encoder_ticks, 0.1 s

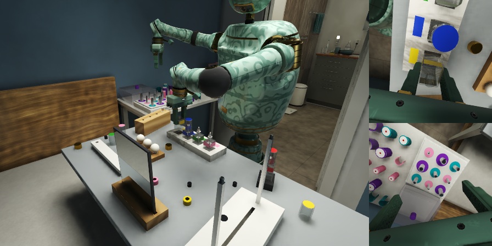R joints 118 88 -97 111 142 -128 94, 377 -465 1056, -1 0 -100, 42 91 0, 110. L joints 87 19 -96 110 108 -102 59, 387 27 888, 1 0 -100, 91 41 1, 34. Torso joints 313. Base. Camera 645 887 1275, -29 -87 -41, -95 30 2
3386,3049,949,3313,3658,592,3122,110,3035,2263,955,3301,3273,889,2714,34,313,0,0,2048

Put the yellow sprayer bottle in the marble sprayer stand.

3386,3049,949,3313,3658,592,3122,110,3027,2265,954,3295,3263,892,2705,24,313,0,0,2048
